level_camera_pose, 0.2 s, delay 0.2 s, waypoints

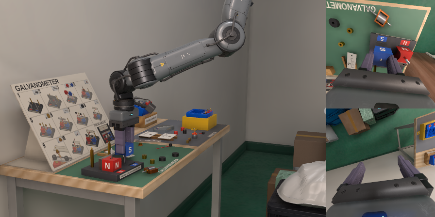R 362 25 2383, 0 100 0, -50 0 -87, 94. L -117 380 1388, 1 100 -1, -49 0 -87, 38. Base. Camera 452, 0 18 98, 100 -1 0
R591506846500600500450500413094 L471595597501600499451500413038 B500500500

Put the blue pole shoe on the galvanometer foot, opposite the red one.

R590506846 L471595597501600499451500413028
